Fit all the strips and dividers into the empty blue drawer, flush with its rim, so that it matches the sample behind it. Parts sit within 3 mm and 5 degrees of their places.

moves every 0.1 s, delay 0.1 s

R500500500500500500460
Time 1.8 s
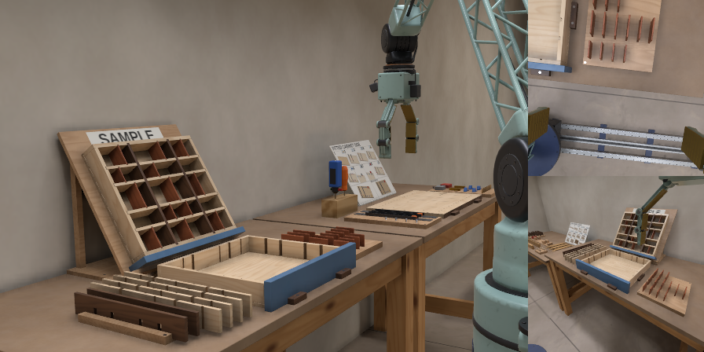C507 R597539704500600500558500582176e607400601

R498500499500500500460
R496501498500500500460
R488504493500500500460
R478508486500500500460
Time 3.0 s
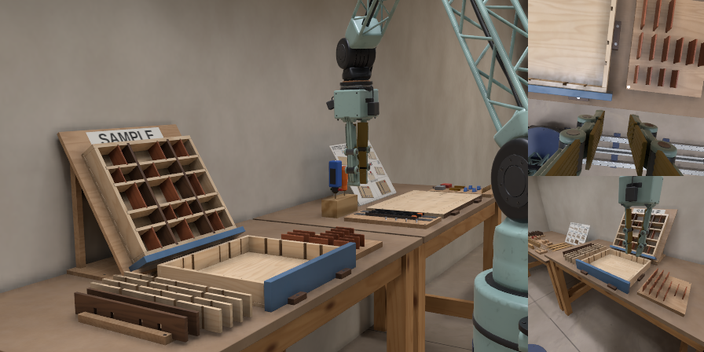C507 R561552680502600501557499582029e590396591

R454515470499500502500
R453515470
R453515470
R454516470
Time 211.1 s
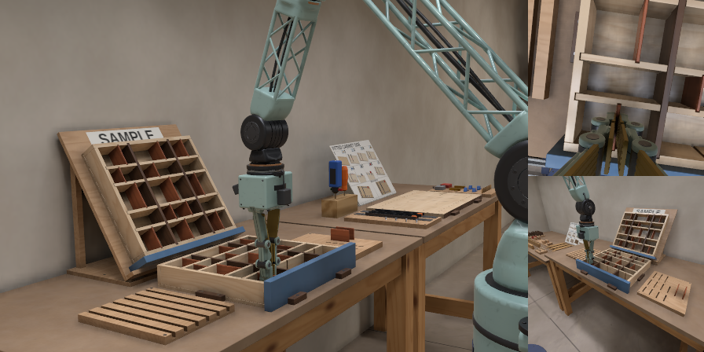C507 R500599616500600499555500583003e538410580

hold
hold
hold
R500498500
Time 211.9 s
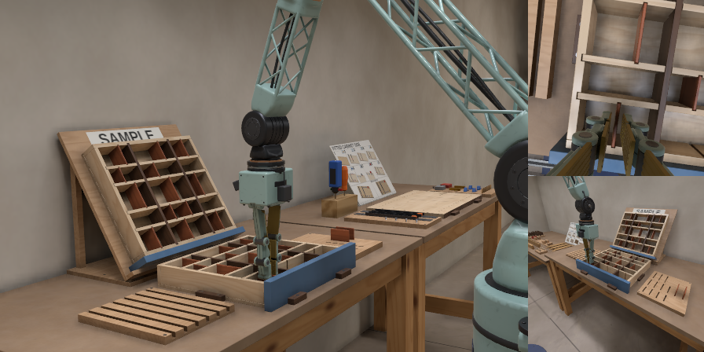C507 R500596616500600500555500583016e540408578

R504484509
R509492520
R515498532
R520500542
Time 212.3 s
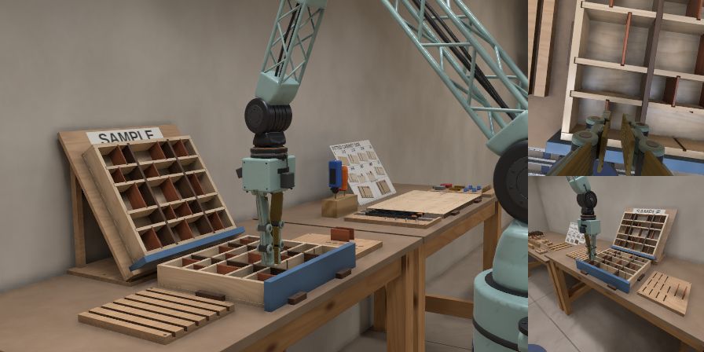C507 R502590621500600500555501583016e545404577

R523501548
R524500551
R524500552
R524500551
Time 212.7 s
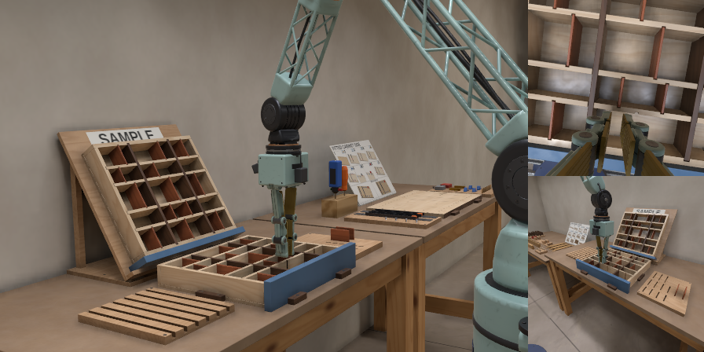C507 R512590642499600498555502583016e552408589

R525500550
R524500551
R524501551
R524501552
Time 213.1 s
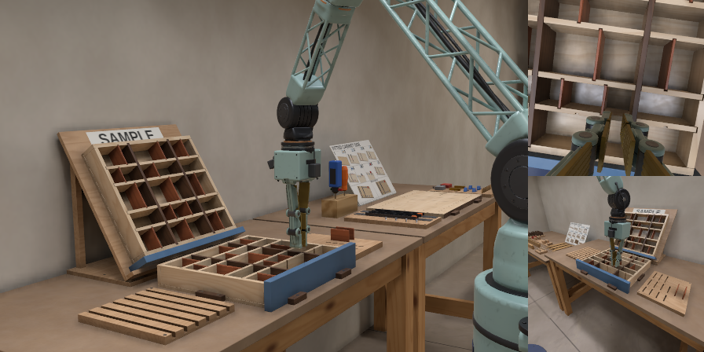C507 R522590664499600498555502583016e559413601

R525500552
R524501551
R524501551
R524500552
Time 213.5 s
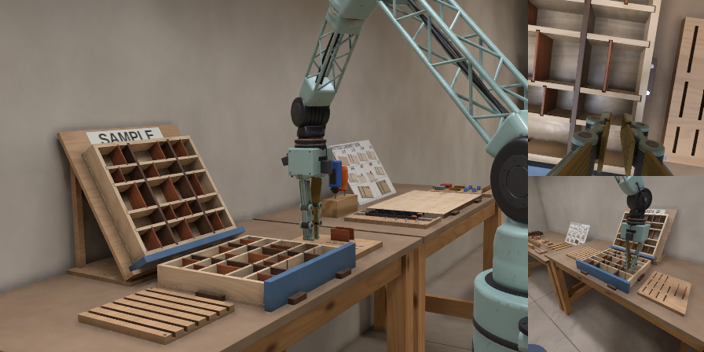C507 R532590687499600497555503583016e566420613

R524500552
R524501551
R524501551
R524501552
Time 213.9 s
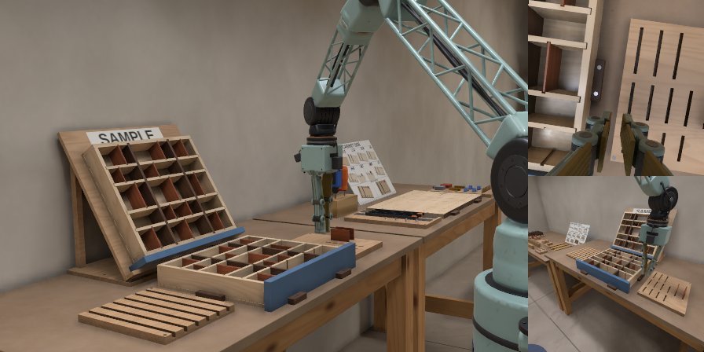C507 R542590709499600497555503583016e573429624

R524501551
R523502551
R522503549
R519505543
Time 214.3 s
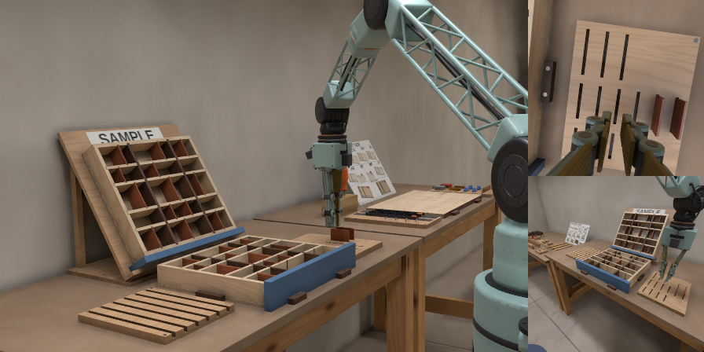C507 R552590731499600497555503583016e579441636

R516507534
R510506523
R505504513
R502502505503500499500
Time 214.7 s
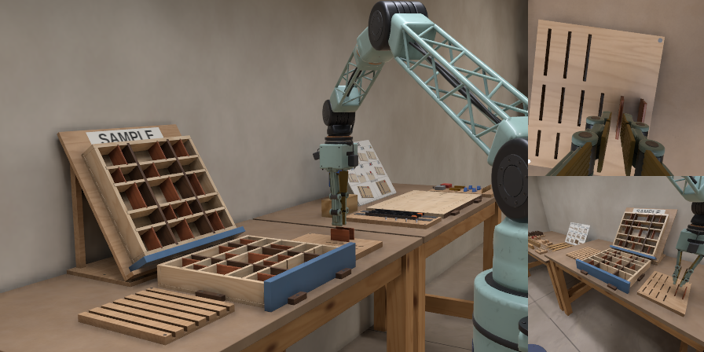C507 R558592744499600497555502583016e583453644

hold
hold
hold
hold
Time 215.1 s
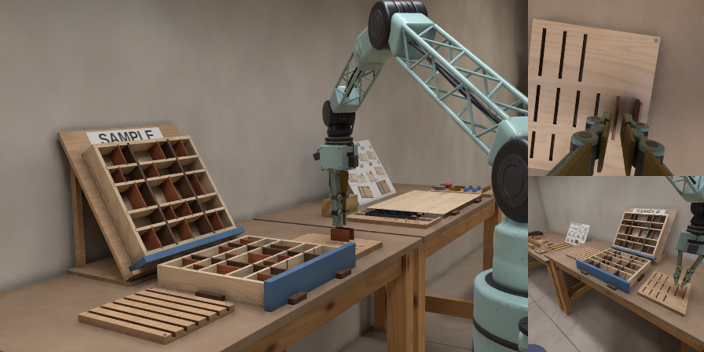C507 R558593745500600500555500583016e583453644

R499507500
R500513500
R500519500
R500518500
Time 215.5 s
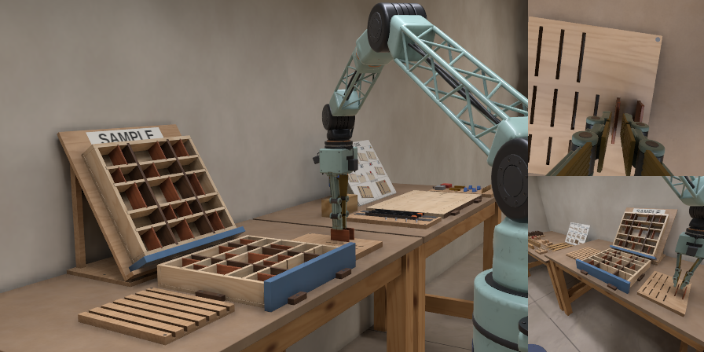C507 R558596745500600500555500583016e583454645

R500514500
R500508500
hold
hold
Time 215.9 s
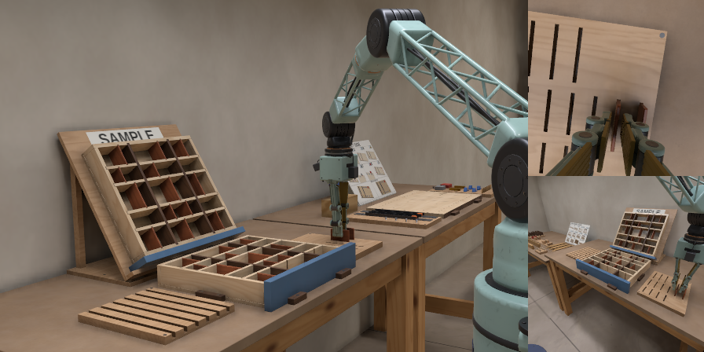C507 R558601745500600500555500583016e582457646

R500500500
R500500500500500500484
hold
hold
hold
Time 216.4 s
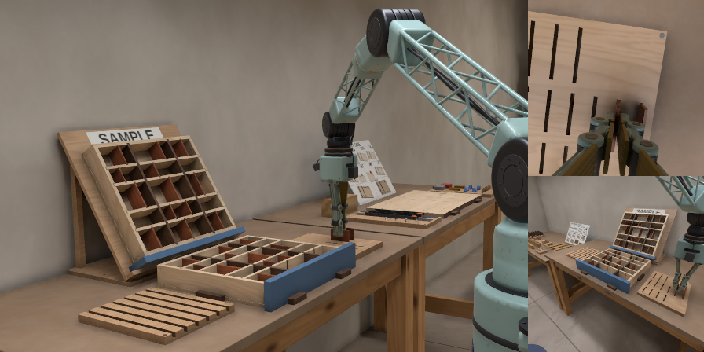C507 R558601745500600500555500583004e582457646

hold
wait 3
R500497500
R500492500
R500481500
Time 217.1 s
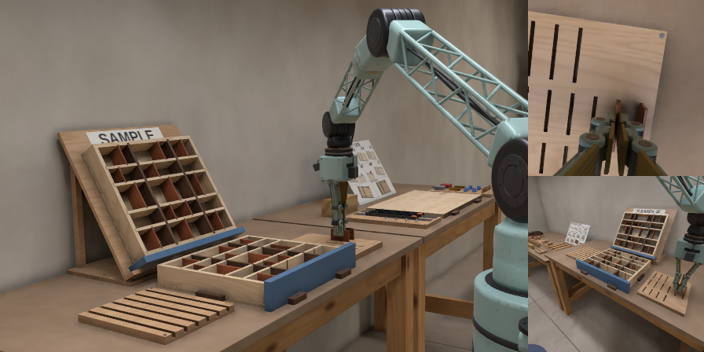C507 R558601745500600500555500583003e582457646

R500472500
R500467499
R499468497
R496478490
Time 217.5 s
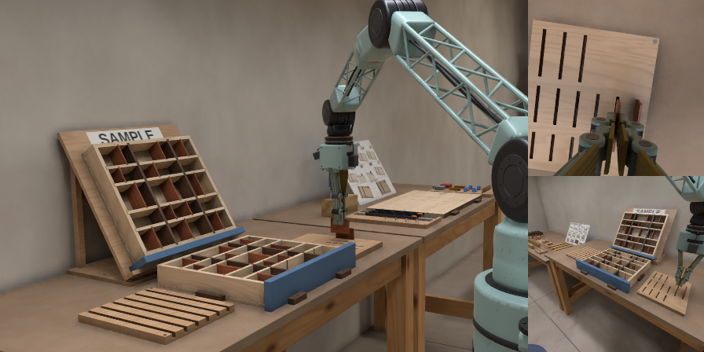C507 R558590745500600501555499583003e583451643

R492488481
R487496469
R483498460
R480499454
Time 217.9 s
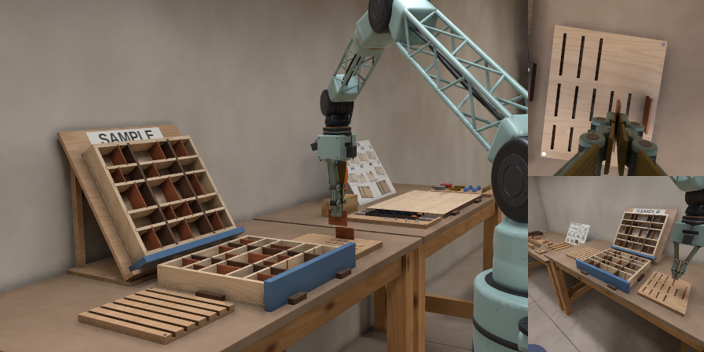C507 R555584737500600501555500583003e582442637

R480500453
R480500452
R480499452
R480499452
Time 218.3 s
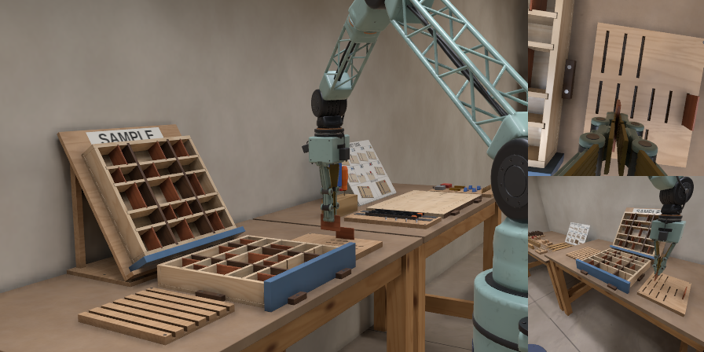C507 R547584716500600502555498583003e577429625

R480499452
R480500452
R480500452
R480500452
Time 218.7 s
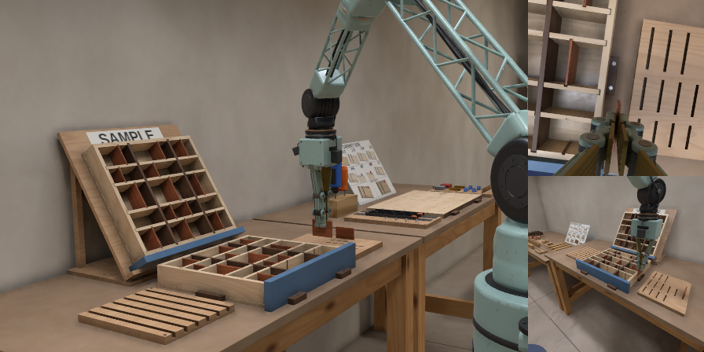C507 R538584695500600502555498583003e572419614

R480499452
R480499453
R480500453
R480500452
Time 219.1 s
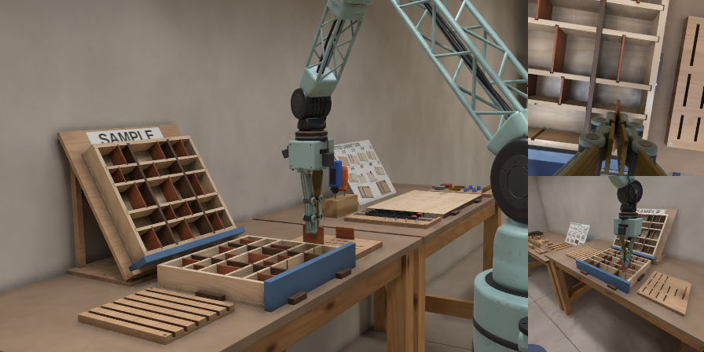C507 R530584674500600502555498583003e566411603

R480500453
R482500456
R483501462
R487501470
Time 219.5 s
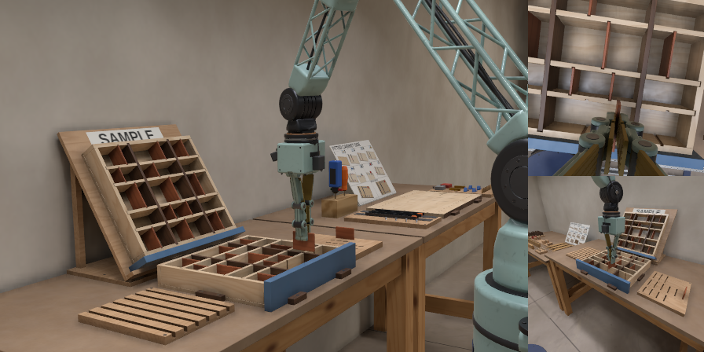C507 R523584654501600502555498583003e561406592

R491502479
R494504488
R497505495
R499506499
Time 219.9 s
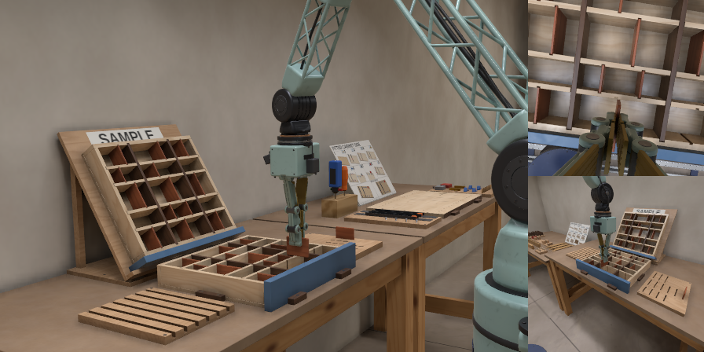C507 R518585644501600501555499583003e558404588

R500506500
R500506500
R500506500
R500506500
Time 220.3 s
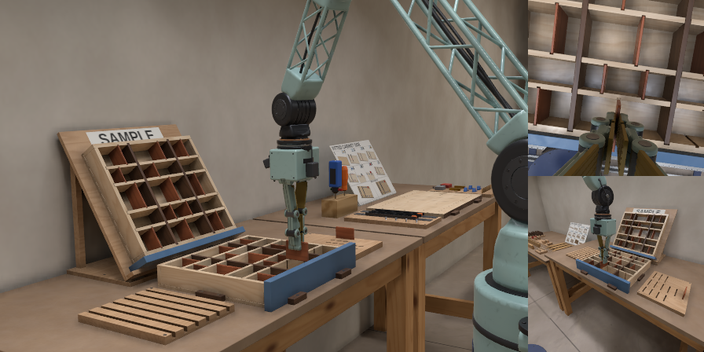C507 R518587644500600500555500583003e557406589

R500505500
hold
R500501500
hold
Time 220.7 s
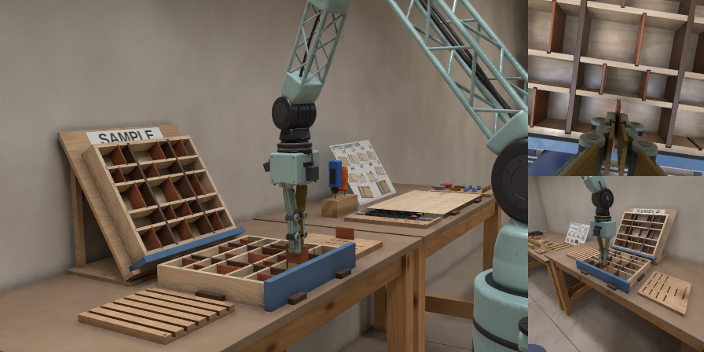C507 R518589644500600500555500583003e556407590

hold
R500504500
R500510500
R500518500
R500522500
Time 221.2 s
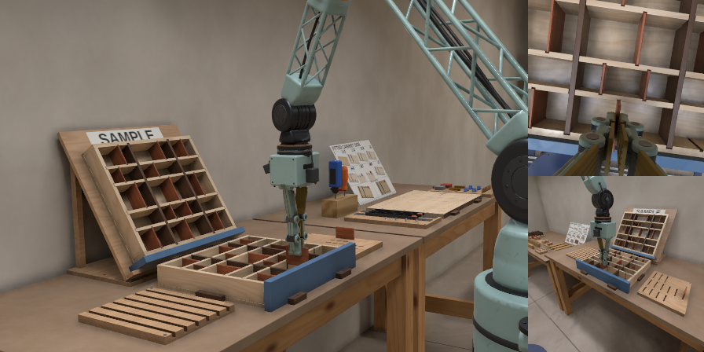C507 R518591644501600500555500583003e555408592

R500522500
R501518500
R500510500
R500505500
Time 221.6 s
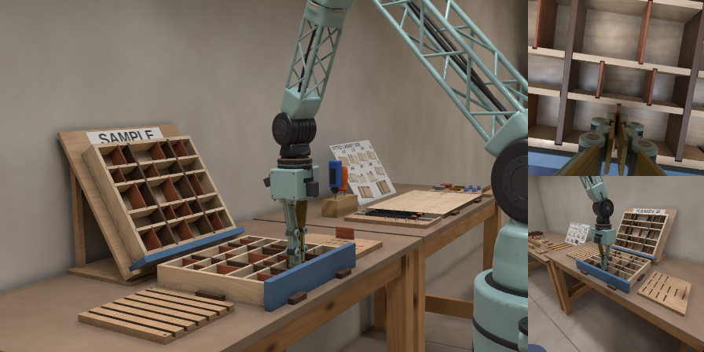C507 R518600644500600500555500583003e552413596

hold
hold
R500503500500500500510
hold
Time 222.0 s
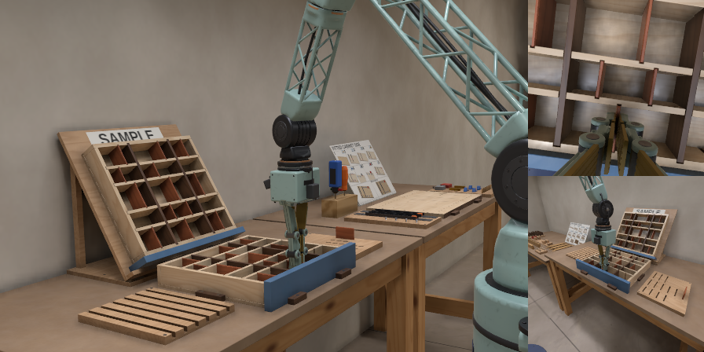C507 R518601644500600500555500583003e552413597

hold
hold
hold
hold
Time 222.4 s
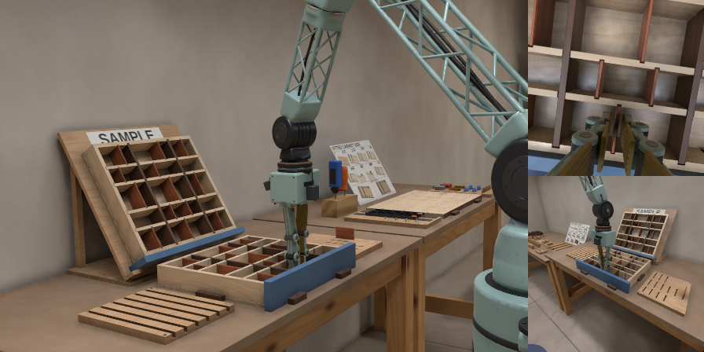C507 R518601644500600500555500583016e551414597

R500497500
R500493500
R500485500
R500476500
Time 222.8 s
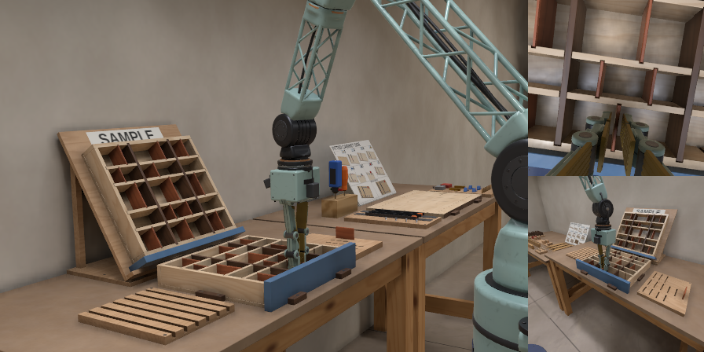C507 R518599644500600500555500583016e552413596

R502475503
R504482510
R509492520
R514498532
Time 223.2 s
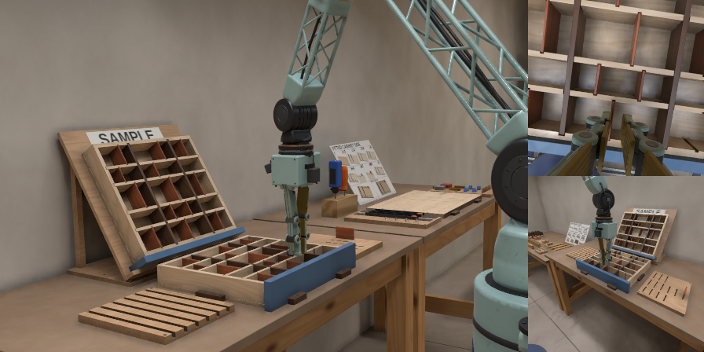C507 R519590647500600500555500583016e556408592

R518500542
R521501549
R523500551
R523501552
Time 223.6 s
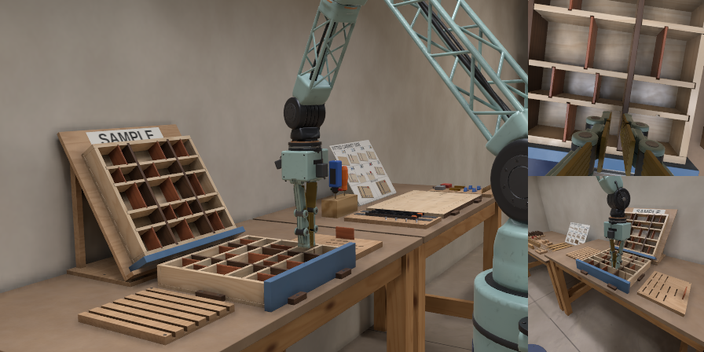C507 R527590665500600499555501583016e562412601

R523501552
R523500552
R523500552
R523501552
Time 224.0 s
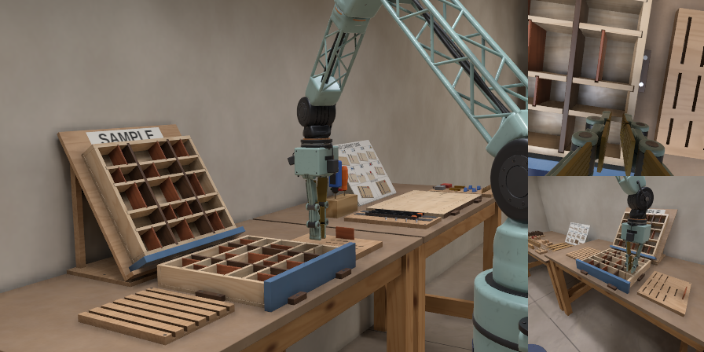C507 R537590688500600498555502583016e569419613

R523501553
R522501552
R522501552
R523501552
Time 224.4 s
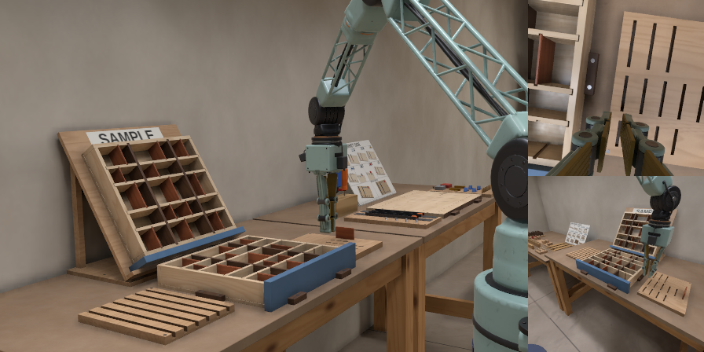C507 R546590710500600498555502583016e575429625

R523501552
R522501552
R521502552
R521504550
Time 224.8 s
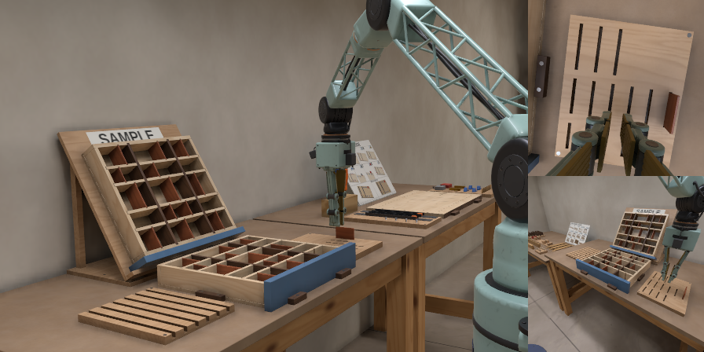C507 R555590733500600498555502583016e581441636

R519505543
R515507534
R509507523
R504505513
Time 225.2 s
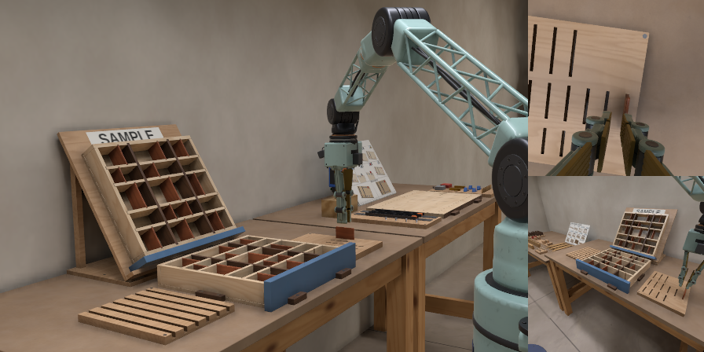C507 R563592750500600498555502583016e585456646

R501502505
hold
hold
R500500501
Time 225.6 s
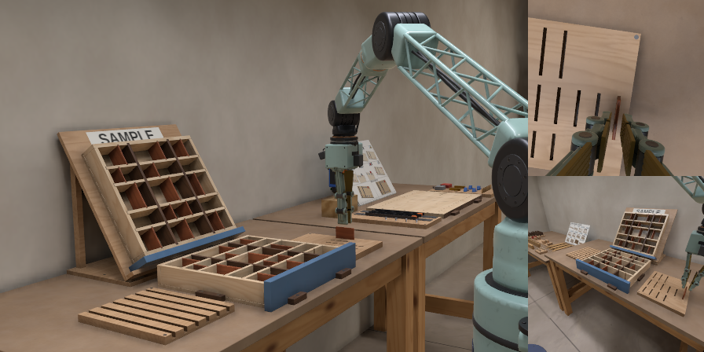C507 R563593752500600499555501583016e586459648

hold
R500503500
R500509500
R499515500
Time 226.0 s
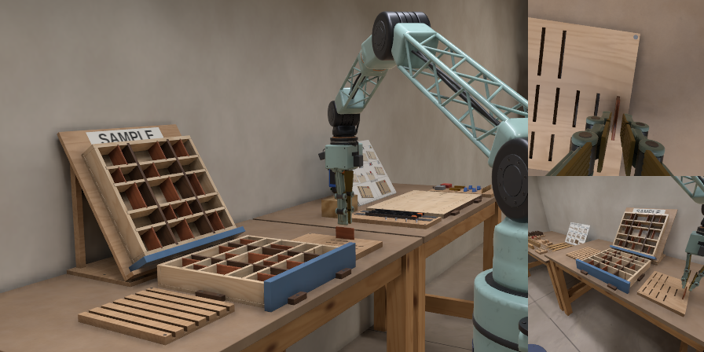C507 R563594752500600500555500583016e586459648

R499520500
R500517500
R500511500
R500504500
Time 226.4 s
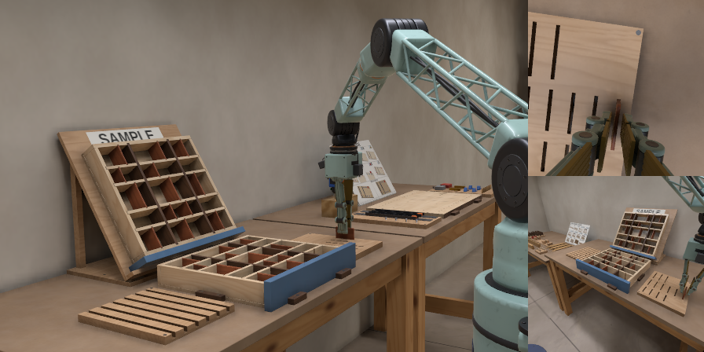C507 R563601752500600499555500583016e585463650

hold
hold
hold
R500500500500500500484
hold
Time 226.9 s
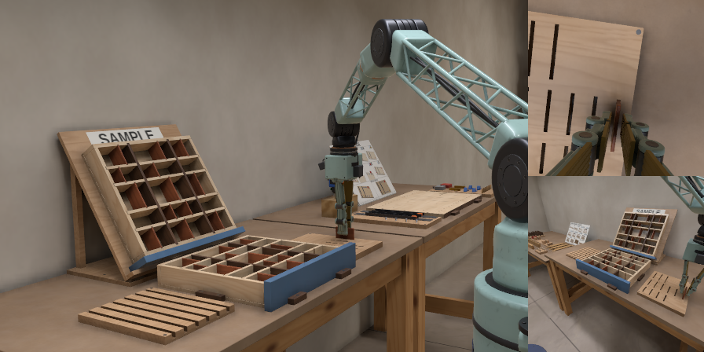C507 R563601752500600500555500583016e585463650

hold
hold
hold
hold
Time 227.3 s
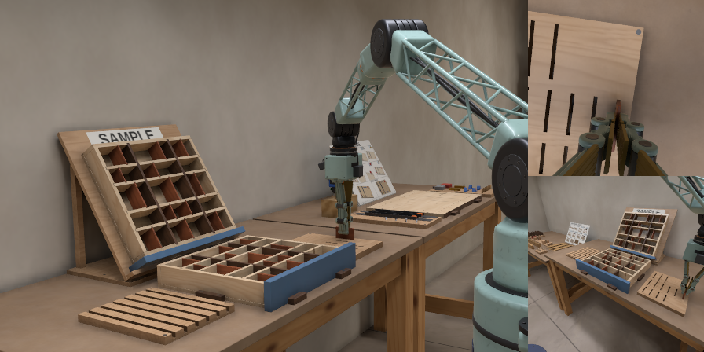C507 R563601752500600500555500583004e585463650

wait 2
R500497500
R500492500
R500481499
R500472499
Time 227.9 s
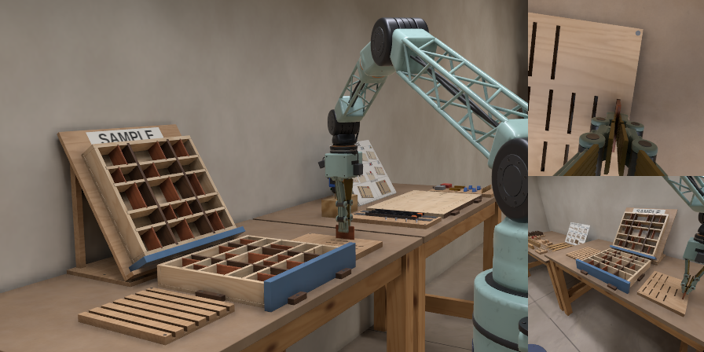C507 R563599752500600500555500583003e585462649

R500466499
R499469498
R497478489
R493489479
